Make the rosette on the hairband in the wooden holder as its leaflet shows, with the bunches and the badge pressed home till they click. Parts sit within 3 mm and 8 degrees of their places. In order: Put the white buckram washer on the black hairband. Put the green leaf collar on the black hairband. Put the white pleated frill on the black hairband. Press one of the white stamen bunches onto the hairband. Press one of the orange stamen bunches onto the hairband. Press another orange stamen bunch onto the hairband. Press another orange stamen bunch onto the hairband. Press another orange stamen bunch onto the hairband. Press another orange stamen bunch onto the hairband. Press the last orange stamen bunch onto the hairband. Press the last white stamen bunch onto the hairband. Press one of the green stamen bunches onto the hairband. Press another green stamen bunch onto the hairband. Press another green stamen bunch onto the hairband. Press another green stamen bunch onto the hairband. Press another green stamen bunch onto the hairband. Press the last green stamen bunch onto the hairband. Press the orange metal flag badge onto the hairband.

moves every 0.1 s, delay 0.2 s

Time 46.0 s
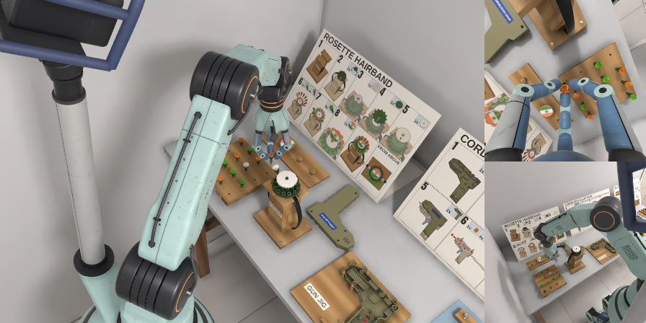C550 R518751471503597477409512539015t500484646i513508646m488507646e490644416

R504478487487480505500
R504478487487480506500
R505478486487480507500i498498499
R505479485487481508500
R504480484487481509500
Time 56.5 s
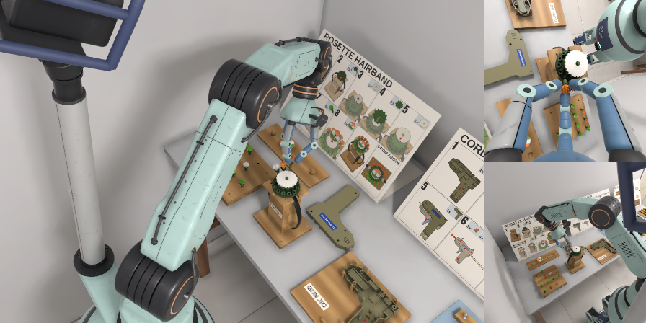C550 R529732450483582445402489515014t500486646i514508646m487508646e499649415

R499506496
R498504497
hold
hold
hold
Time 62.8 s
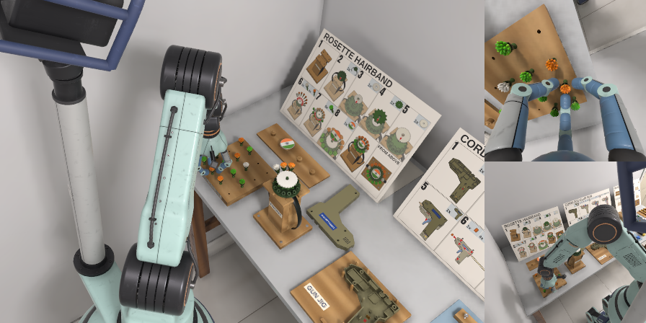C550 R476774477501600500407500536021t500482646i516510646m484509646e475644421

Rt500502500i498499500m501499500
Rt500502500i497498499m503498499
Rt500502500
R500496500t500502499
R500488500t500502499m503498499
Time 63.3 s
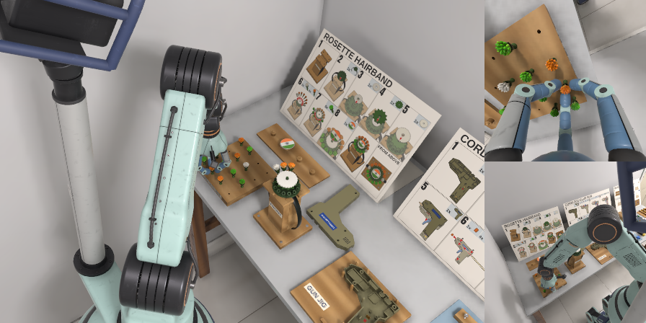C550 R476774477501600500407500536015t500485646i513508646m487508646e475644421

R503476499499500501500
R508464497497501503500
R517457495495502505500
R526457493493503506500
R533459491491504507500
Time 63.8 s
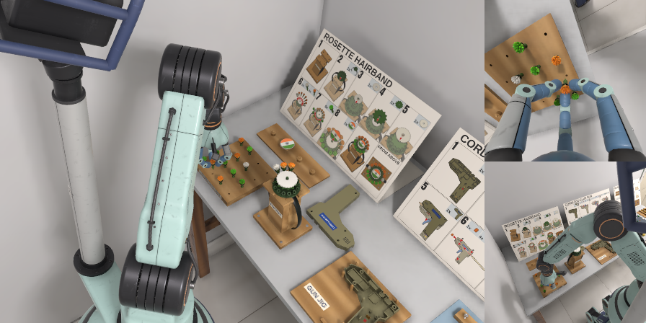C550 R479761476498600497407499537014t500485646i513508646m487507646e477637413

R538464489490504508500
R543467488490504508500
R545470487490504508500
R546474487490504508500
R547476487489503507500
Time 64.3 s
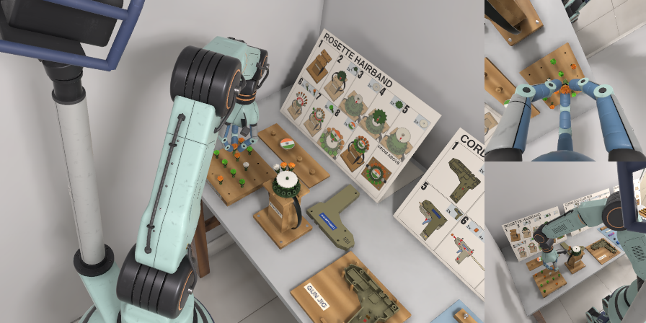C550 R499740469483597483410492544014t500485646i513508646m487507646e486637408

R548478486489503507500
R549480484489503507500
R548483480490503507500
R548488476490504507500
R537499474491503505500
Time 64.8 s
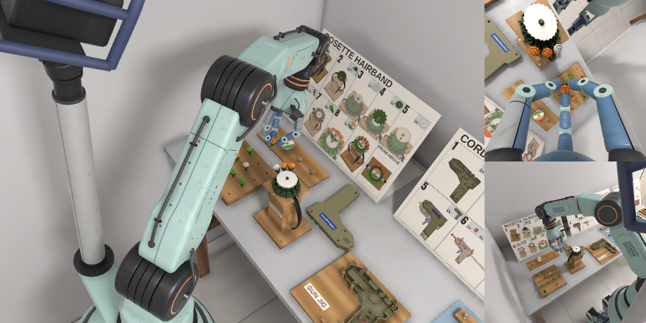C550 R524727461468589467415489551014t500485646i513508646m487507646e500647411

R520514475493501503500
R505519480
R497516488
R496510494
R498505497
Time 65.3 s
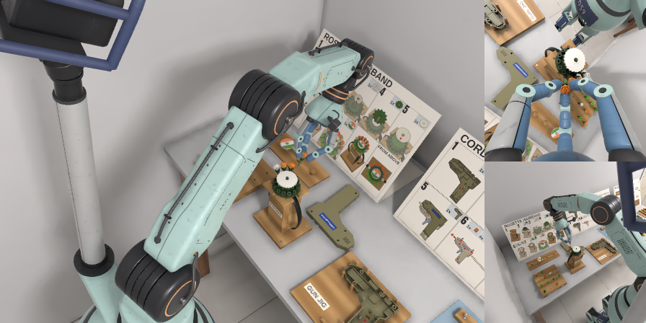C550 R536730448461582459417488555014t500485646i513508646m487507646e507651410

R500502499
hold
hold
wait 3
R498503498502501500500
R497506496503501499500
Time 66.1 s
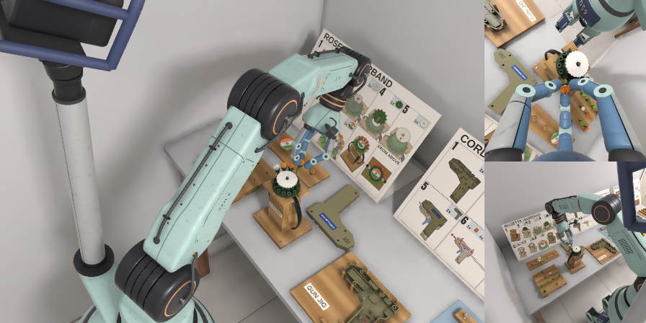C550 R535732447461582458417489555014t500485646i513508646m487507646e507651410

R497507496503501499500
R497507497
R498505498
hold
hold
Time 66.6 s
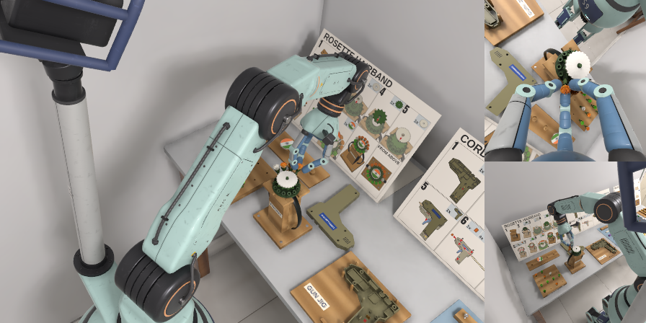C550 R534735445461584462418487556014t500485646i513508646m487507646e506648408

R500501499t500504499i496497498m505498498
R499503498t500510495i488492493m513494493
R498505497t500517491i480488487m521489486
R496508496t500518489i477486484m523487483
R496508496t500517490m522487484
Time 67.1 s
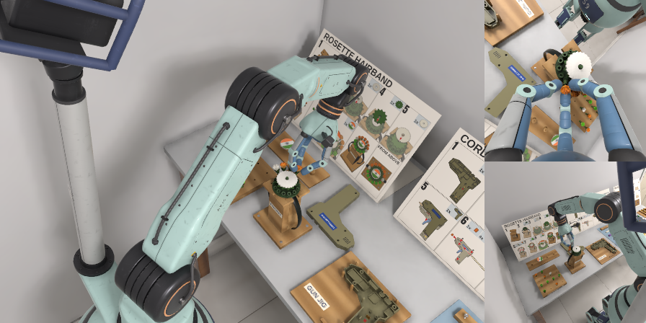C550 R534736445461584462418487556011t500487646i513507646m489507646e506648408

R496508497m521487486
R498504499i478488485m521487485
R500501500
R500501500
hold
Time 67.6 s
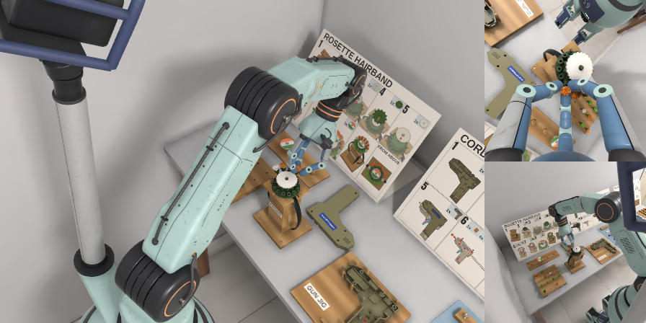C550 R533737444461584462418488556010t500487645i512506645m490507645e506648408

hold
R500501500t500509496i488493494m511493494
R500500501t500499500i499500500m501500500
Rt500498500i502501500m498501500
R501499501t500496500i503502500m497502500
R503494503
R504489507
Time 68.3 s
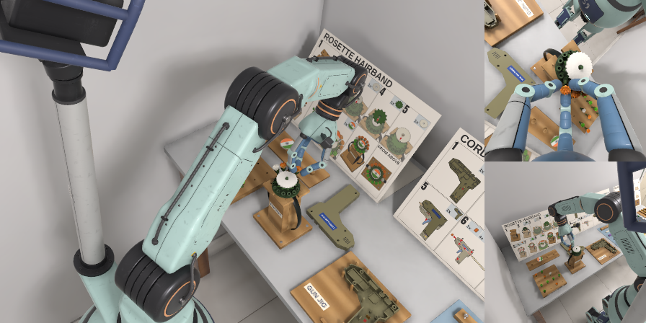C550 R533736445461584462418487556015t500484645i515508645m488508645e506648408

R498488518501501498500m498501500
R489491529503502495500t500498501i501501501m497501501
R478501535505503492500t500497501i502502501m496501501
R470512534507504490500t500497501m497501501
R466517532508505489500i502501501m497501501
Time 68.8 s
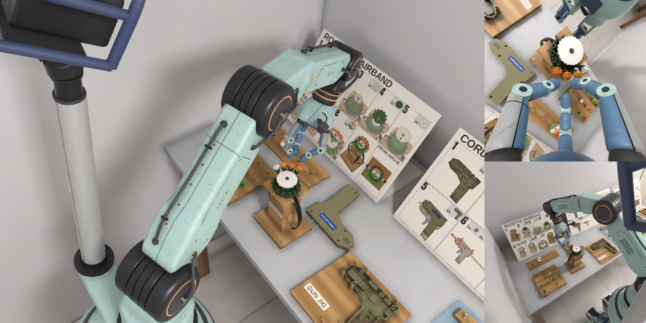C550 R530732457466588467419491558021t500481646i516509646m484509646e503648411

R465519531508505489500t500498500
R465522530508505490500
R466523529509505490500t500499500
R467524528510505490500
R467527527510506490500
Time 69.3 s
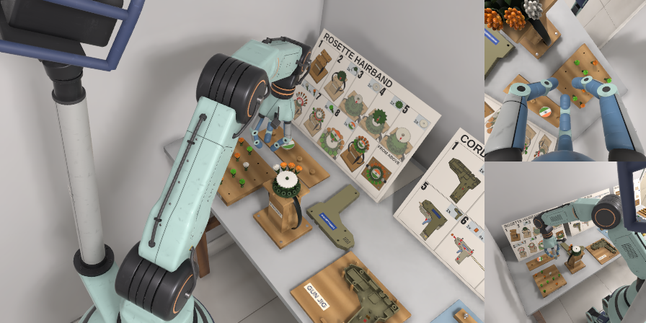C550 R511744474483597482423498564026t500478646i518510647m482510647e491644414

R469530526509506490500
R472532523509505491500
R480532517507504494500
R487530510504502496500
R494523505502501498500
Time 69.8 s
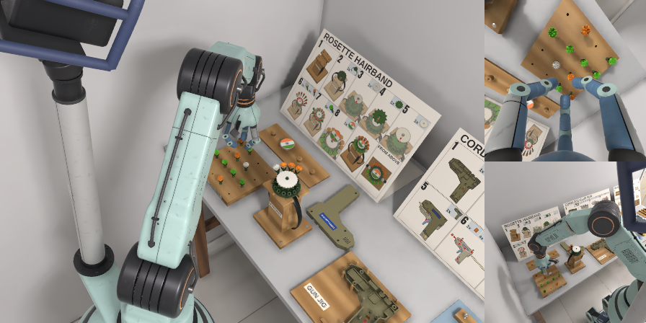C550 R496761488498600498430500571027t500478646i518510647m482510647e483646421

R498516501
R500508500501500500500
R501504500
hold
hold
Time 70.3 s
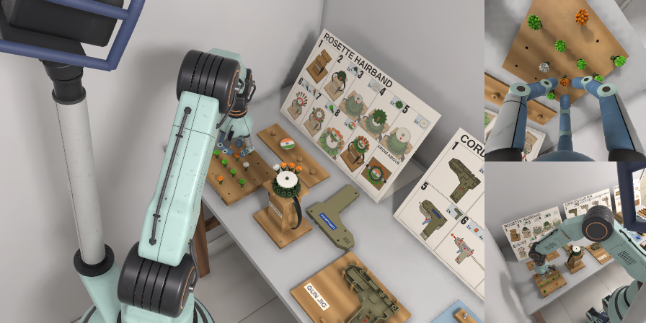C550 R495768489500600500430500572027t500478646i518510647m482510647e482649424

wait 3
R500507500
R500513500
R500512500
R500508500
R500504499
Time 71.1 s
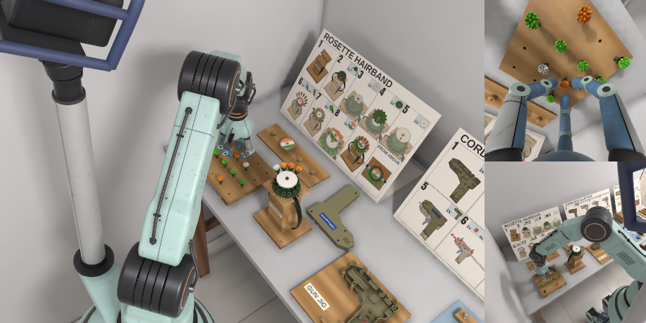C550 R495772489500600500430500572027t500478646i518510647m482510647e483651425

hold
hold
Rt500504500i495498500m505498500
hold
Rt500504501i495498500m505497500
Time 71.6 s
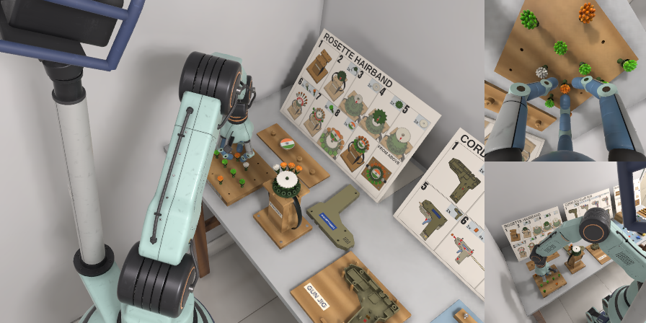C550 R495773489500600500430500572026t500479646i518510647m482510647e483652426

Rt500501500i498499499m501499499
Rt500503499i496497498m504497498
Rt500501500i499499500m501500500
Rt500503499i497498499m504498499
Ri497498499
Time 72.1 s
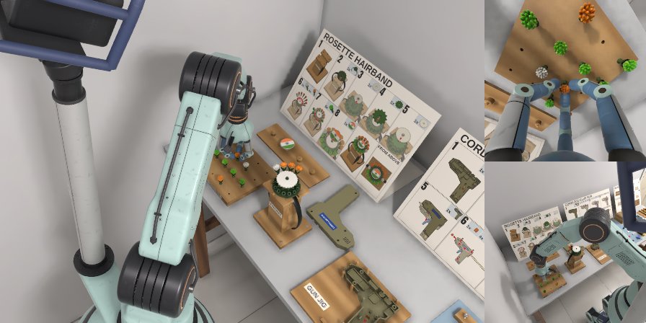C550 R495773489500600500430500572015t500483646i513507646m487507646e483652426

R500499500t500503499i496498498
R500493500
R500484500
R502472499499501502500
R505461497498501504500
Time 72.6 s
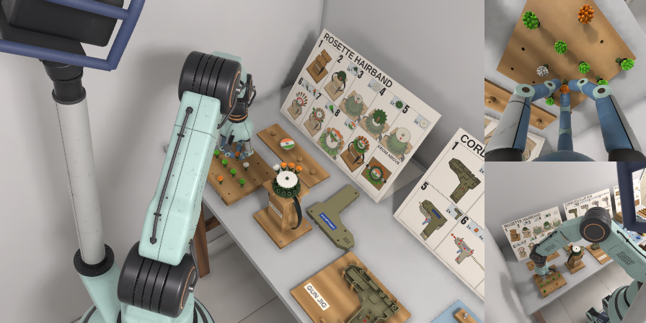C550 R495770489500600500430500572014t500484646i512507646m488507646e483650424

R510455493498502506500
R515453489497504508500
R521457485495504510500
R526461482495504510500
R531466478495505510500
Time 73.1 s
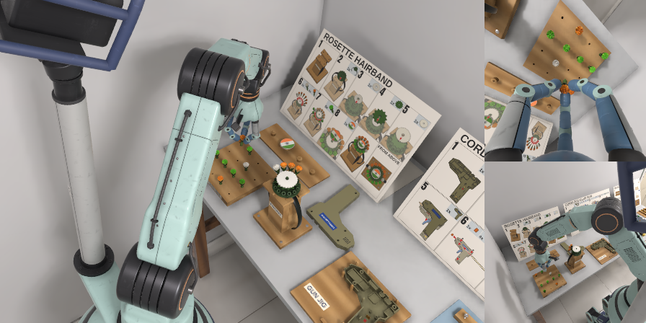C550 R501746484487599496434495575014t500484646i512507646m487507646e486641414

R534470474494504511500
R536474473494504511500
R537479473494504510500
R539482471494504510500
R539484469494504510500
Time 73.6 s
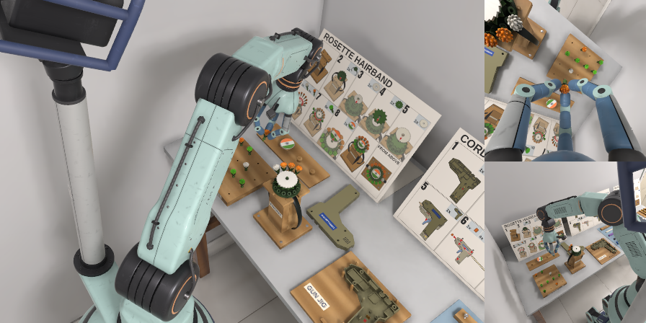C550 R519730470468594489442490581014t500484646i512507646m487507646e496641408

R539487468494504509500
R538490466494504509500
R533497464494503509500
R527504463494502508500
R511514472496502505500
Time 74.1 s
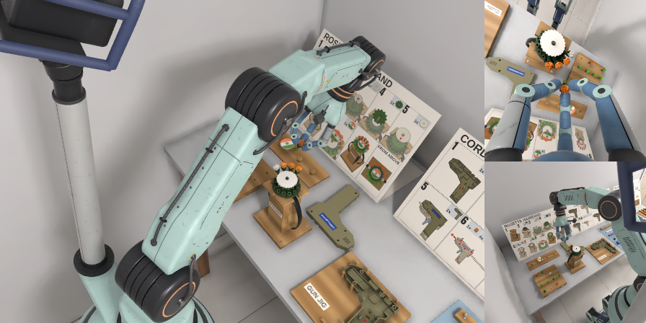C550 R539723451451585483450489586014t500484646i512507646m487507646e509647404

R498520481497501503500
R492518490
R493512496
R496506499
hold
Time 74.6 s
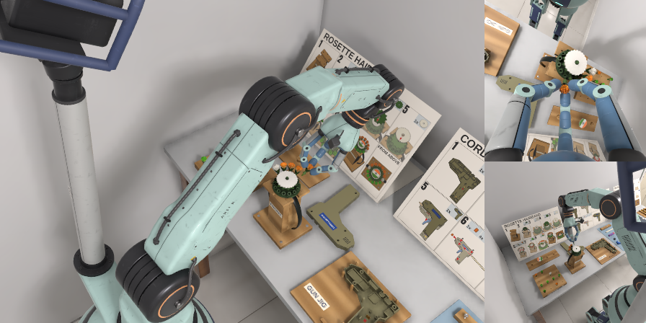C550 R540731442446581480452490587014t500484646i512507646m487507646e512648402

R499501500
hold
hold
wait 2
R498502500500499498500
R496504500499499496500
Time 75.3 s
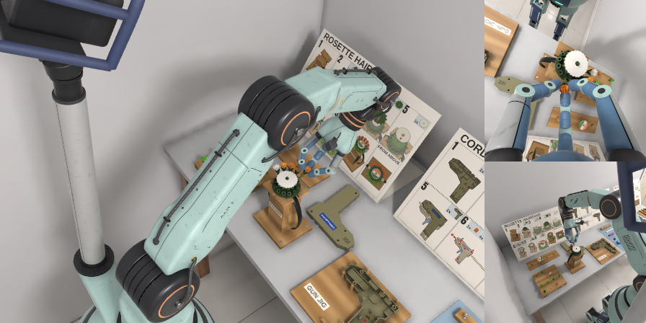C550 R539732442446582480452490587014t500484646i512507646m487507646e512648402

R495505499499499497500
R495506498
R498505499
hold
R500500500
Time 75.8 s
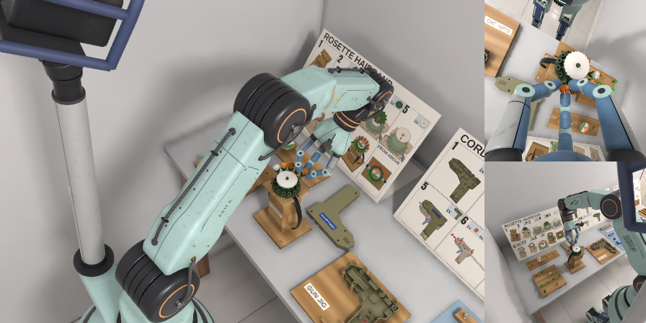C550 R537735441449583478451493587014t500484646i512507646m487507646e510646402

hold
Rt500504498i496497498m506496497
R499501499t500510495i488492493m513492492
R498503499t500517491i480488486m521488485
R497506499t500519489i477486483m523486483
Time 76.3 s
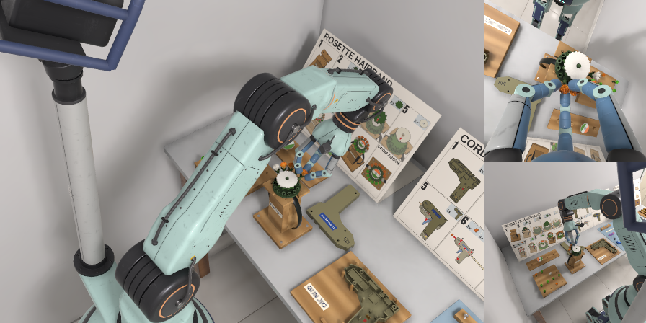C550 R537735441449583478451493587013t500484646i512507646m488507646e510646402

R495507498i477487484
R495508498t500518490i478487485
R495508498
R498504499m522487485
R500501500
